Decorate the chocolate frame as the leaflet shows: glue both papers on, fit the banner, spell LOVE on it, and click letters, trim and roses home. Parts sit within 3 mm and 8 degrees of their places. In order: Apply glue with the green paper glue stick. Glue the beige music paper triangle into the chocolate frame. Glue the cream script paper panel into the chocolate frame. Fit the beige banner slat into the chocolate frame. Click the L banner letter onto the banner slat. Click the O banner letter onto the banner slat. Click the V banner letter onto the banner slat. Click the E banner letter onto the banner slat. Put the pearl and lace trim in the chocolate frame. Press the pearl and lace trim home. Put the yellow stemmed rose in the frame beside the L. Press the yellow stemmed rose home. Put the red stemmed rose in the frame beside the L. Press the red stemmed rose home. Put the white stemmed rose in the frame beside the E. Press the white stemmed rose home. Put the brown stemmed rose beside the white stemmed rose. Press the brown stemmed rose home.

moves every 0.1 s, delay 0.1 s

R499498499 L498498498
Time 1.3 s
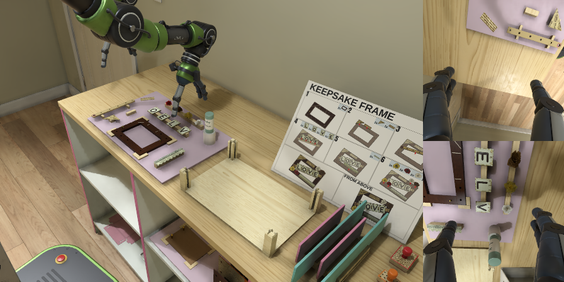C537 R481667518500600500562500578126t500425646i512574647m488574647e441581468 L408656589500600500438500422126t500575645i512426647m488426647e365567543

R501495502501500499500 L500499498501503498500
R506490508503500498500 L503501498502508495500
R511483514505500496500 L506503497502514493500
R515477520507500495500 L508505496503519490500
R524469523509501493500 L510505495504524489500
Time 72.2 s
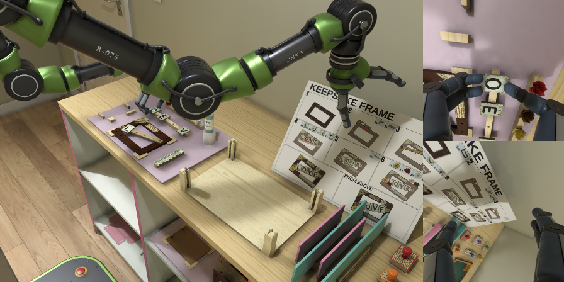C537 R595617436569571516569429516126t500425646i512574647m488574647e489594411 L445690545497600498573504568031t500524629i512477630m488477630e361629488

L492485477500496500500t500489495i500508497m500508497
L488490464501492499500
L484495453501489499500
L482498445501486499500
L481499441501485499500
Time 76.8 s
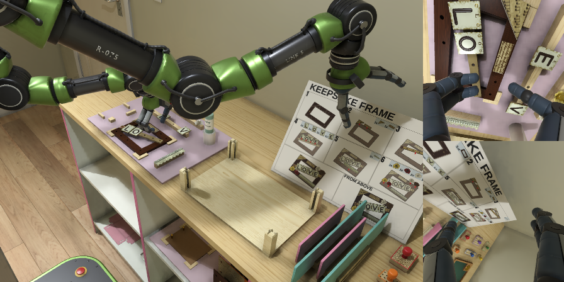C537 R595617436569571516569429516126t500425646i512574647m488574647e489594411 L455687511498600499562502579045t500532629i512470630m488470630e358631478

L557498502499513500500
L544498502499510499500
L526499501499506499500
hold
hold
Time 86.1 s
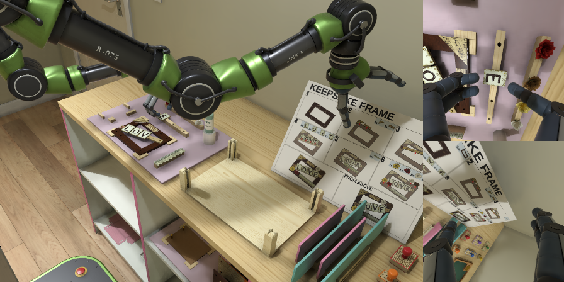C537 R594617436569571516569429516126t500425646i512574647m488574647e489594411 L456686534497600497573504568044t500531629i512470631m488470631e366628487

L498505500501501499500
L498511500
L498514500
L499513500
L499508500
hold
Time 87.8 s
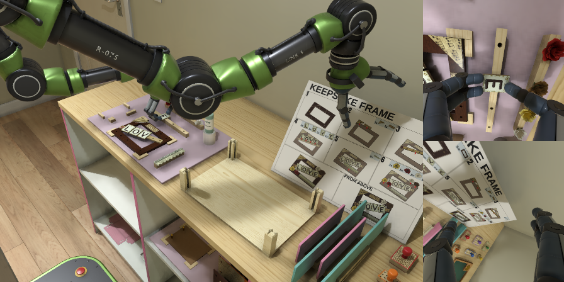C537 R594617436569571516569429516126t500425646i512574647m488574647e489594411 L455691534498600498573503568031t500525629i512477630m488477631e365628486

Lt500496499
Li500503499m500503499
Lt500496499i500504499m500504499
Lt500495498
Lt500494498i500505499m500505499
hold
L498499500t500493497i500506498m500506498
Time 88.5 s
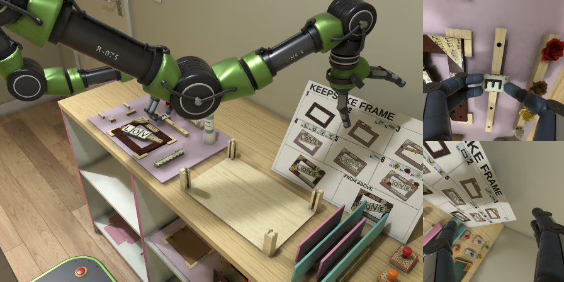C537 R595617436569571516569429516126t500425646i512574647m488574647e489594411 L456691534498600498573503568031t500524629i512477631m488477631e365628486

L498492497
L497484493t500491496i500507497m500507497
L496482481500496500500
L494486467501492500500
L491492450501487499500t500490495i500508497m500508497
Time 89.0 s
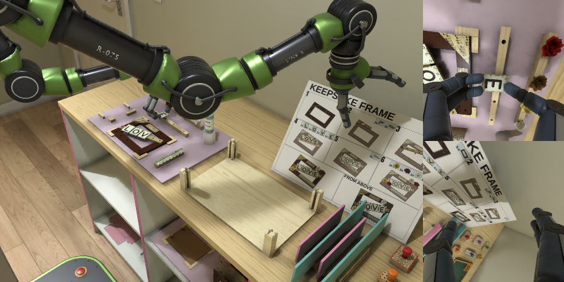C537 R595617436569571516569429516126t500425646i512574647m488574647e489594411 L455687531498600498572503569030t500524629i512477631m488477631e364629485

L489496439501483499500
L489498436501482498500t500489494
L490500441501483499500
L492504454501487499500
L494507467
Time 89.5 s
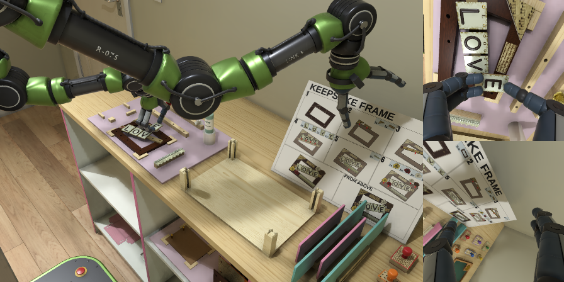C537 R594617436569571516569429516126t500425646i512574647m488574647e489594411 L451686508500600500556500583030t500524629i512477631m488477631e357631478

L496507481500496500500
L497504491500498500500
hold
hold
hold
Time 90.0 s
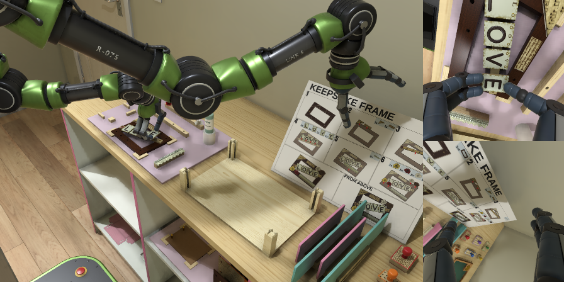C537 R595617436569571516569429516126t500425646i512574647m488574647e489594411 L450688502500600500551500586030t500524629i512477631m488477631e355632476

L498503500499499500500
L497506500
L497508500500498500500
L498507500500499500500
L498507500
L499507500
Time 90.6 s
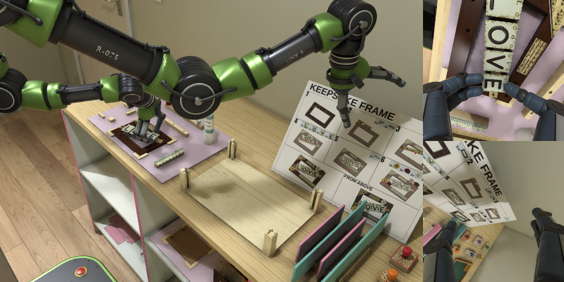C537 R595617436569571516569429516126t500425646i512574647m488574647e489594411 L450690502500600500549500587030t500524629i512477631m488477631e355632476

hold
L499503500
hold
L498502500t500490496i500509496m500509496
hold
hold
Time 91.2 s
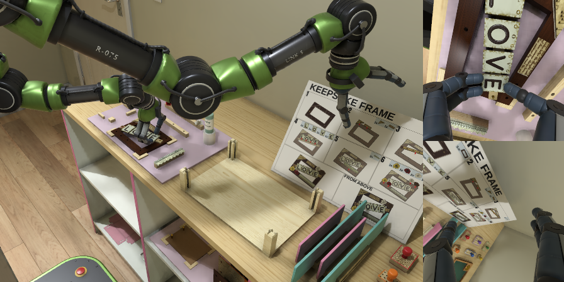C537 R594617436569571516569429516126t500425646i512574647m488574647e489594411 L450692502500600500549500587031t500524629i512477631m488477631e355631476

Lt500495498i500505498m500505498
Lt500500499i500500501m500500501
L498501500t500502500i500498500m500498500
hold
Li500498500m500498500
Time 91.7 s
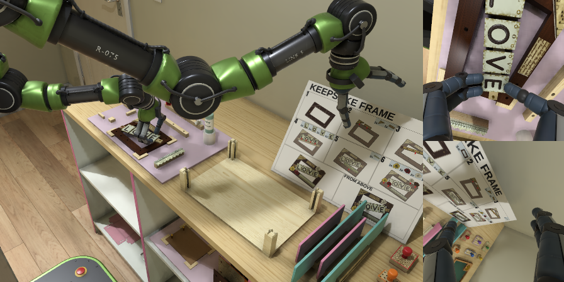C537 R595617436569571516569429516126t500425646i512574647m488574647e489594411 L450692502500600500549500587032t500525628i512476631m488476631e355632476

hold
Lt500501500i500499500m500499500
L499499500
L499498500
hold
